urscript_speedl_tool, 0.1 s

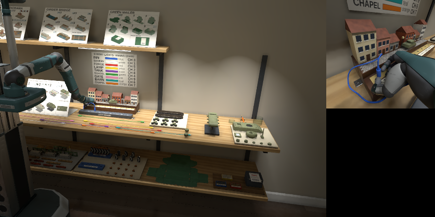R -644 782 2142, -23 76 60, 91 -5 41, 11, tips 18 28 107, 18 65 106, 7 42 70. Base. Camera 822, 1 35 94, 100 -4 0

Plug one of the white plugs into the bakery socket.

speedl(in_tool([-0.018, 0.003, -0.082, -0.03, 0.00, 0.04]), a=5)
rq_move(218)
set_thumb([0.000, 0.000, 0.000])
set_index([0.000, 0.000, 0.000])
set_middle([0.000, 0.000, 0.000])
set_base([0.000, 0.000, 0.00])
